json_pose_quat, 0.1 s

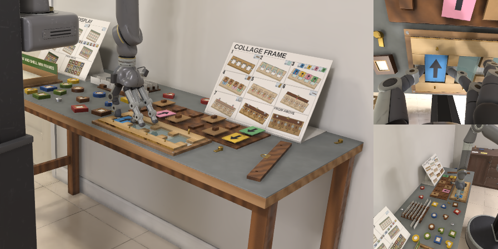R 470 -2 33, 0 0 -100, -19 -98 0, 58, tips 0 -41 176, 30 114 166, 0 40 178, -30 115 165. Base. Camera -802 -980 539, 82 47 -32, 51 -86 6
{"arm": {"position": [0.470, -0.002, 0.033], "rotation": [0.001, -0.996, 0.094, 0.001], "gripper": 0.058, "thumb": [0.000, -0.041, 0.176], "index": [0.030, 0.114, 0.166], "middle": [0.000, 0.040, 0.178], "ring": [-0.030, 0.115, 0.165]}, "base": [0.000, 0.000, 0.000]}

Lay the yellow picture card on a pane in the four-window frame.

{"arm": {"index": [0.030, 0.123, 0.159], "middle": [0.000, 0.039, 0.178], "ring": [-0.030, 0.123, 0.159]}}
